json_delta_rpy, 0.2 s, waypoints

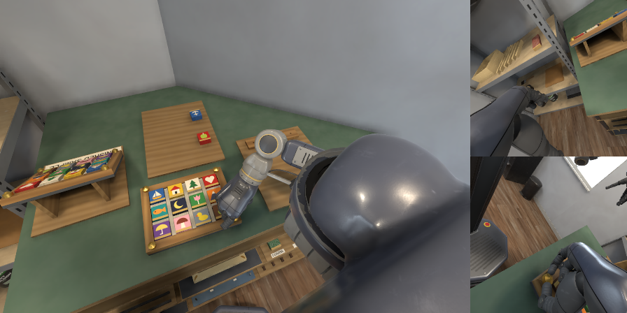R 288 -232 25, 11 7 -99, -12 99 6, 6, tips 17 32 106, 18 61 108, 7 45 63, -10 43 56, -22 42 52. L 374 341 204, 0 0 -100, -100 0 0, 96, tips 15 12 123, 21 -106 124, 4 -106 125, -13 -107 122, -28 -104 102. Base. Head -43 49. Camera 89 -53 591, 48 -45 -75, -68 -73 0

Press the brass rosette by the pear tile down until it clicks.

{"right": {"position": {"x": 0.3, "y": -0.6, "z": 1.5}, "rotation": {"roll": 0.2, "pitch": -0.1, "yaw": 0.0}, "grip": 0.00, "thumb": {"thumb_x": 0.3, "thumb_y": 3.7, "thumb_z": -1.7}, "index": {"index_x": 1.0, "index_y": -4.8, "index_z": -2.1}, "middle": {"middle_x": 0.0, "middle_y": -0.7, "middle_z": 0.3}, "ring": {"ring_x": -0.2, "ring_y": 0.3, "ring_z": -0.4}, "little": {"little_x": 0.7, "little_y": -0.4, "little_z": 0.4}}, "left": {"position": {"x": -0.5, "y": -0.2, "z": -0.1}, "rotation": {"roll": -0.1, "pitch": 0.0, "yaw": 0.0}}, "base": {"forward": 0.0, "left": -0.1, "turn_left": 0.0}, "head": {"pan": 0.1, "tilt": 0.0}}
